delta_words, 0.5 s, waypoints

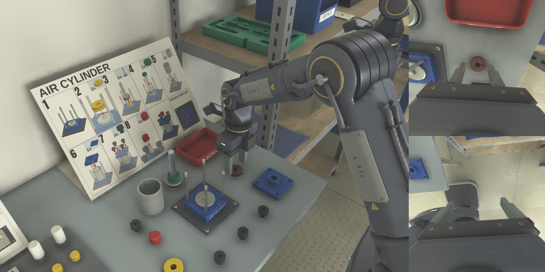R 410 444 738, 0 100 0, 67 0 74, 110. L 77 619 653, 0 100 0, 67 0 74, 53. Base. Camera 650, -1 62 78, 100 1 0

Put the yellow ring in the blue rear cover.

R right 0 tipaway 0 L left 33 up 108 near 66 tipaway 0 B500500500
